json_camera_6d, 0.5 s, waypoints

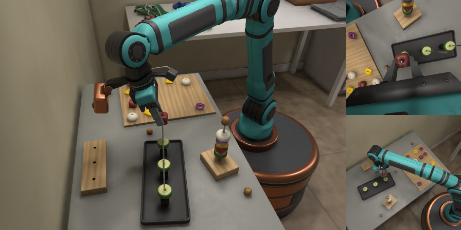R -39 6 778, 31 73 60, 5 62 -78, 31. Camera 660, 0 -78 -63
{"arm": {"position": [-0.039, 0.006, 0.778], "rotation": [0.948, -0.276, -0.159, 0.050, 0.623, -0.781], "gripper": 0.031}}

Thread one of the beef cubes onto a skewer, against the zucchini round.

{"arm": {"position": [-0.038, 0.067, 0.827], "rotation": [0.948, -0.279, -0.154, 0.059, 0.627, -0.777], "gripper": 0.026}}
